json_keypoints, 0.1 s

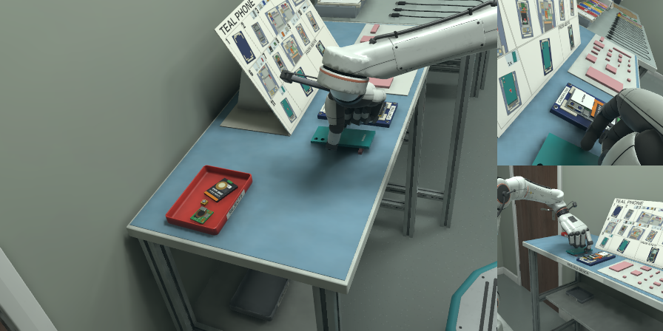R 600 84 13, 17 0 -99, -1 -100 0, 30, tips 22 31 159, 23 102 161, 9 64 91, -14 60 81, -31 59 74. Base. Camera 300 976 710, 41 -66 -63, -90 -41 -15
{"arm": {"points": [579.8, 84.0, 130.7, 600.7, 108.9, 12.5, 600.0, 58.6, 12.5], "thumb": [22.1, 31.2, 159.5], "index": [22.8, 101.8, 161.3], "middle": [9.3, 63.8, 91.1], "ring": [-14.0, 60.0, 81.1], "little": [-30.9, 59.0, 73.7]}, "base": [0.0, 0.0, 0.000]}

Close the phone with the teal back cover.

{"arm": {"points": [579.7, 83.8, 134.9, 600.5, 101.0, 16.6, 600.0, 66.0, 16.6], "thumb": [22.6, 37.7, 157.8], "index": [23.7, 95.2, 159.3], "middle": [9.3, 64.2, 90.0], "ring": [-14.6, 60.4, 80.0], "little": [-30.3, 58.9, 73.7]}, "base": [-0.1, 0.1, 0.000]}
